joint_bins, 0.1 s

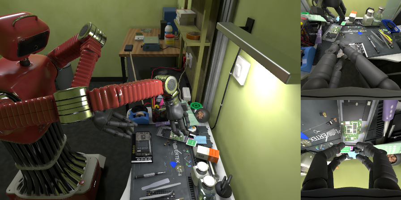R joints 128 13 -119 59 -81 67 150, 795 -141 59, 38 -10 -92, 28 96 1, 26, tips 18 -21 147, 18 21 147, -18 21 147, -18 -21 147. L joints 141 -15 -113 103 -124 75 34, 561 -189 99, 85 -15 -50, -15 -99 5, 0, tips 18 -23 144, 18 -33 158, -18 -10 155, -18 10 156. Torso joints 172. Camera 652 -708 618, 0 82 -57, 100 0 0

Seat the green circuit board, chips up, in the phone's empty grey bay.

126 128 128 128 127 125 129 52 128 128 128 128 128 128 128 128 128 128 128 128 128 128 128 128 128 128 128 0 128 127 127 128 127 128 128 128 128 128 128 128 128
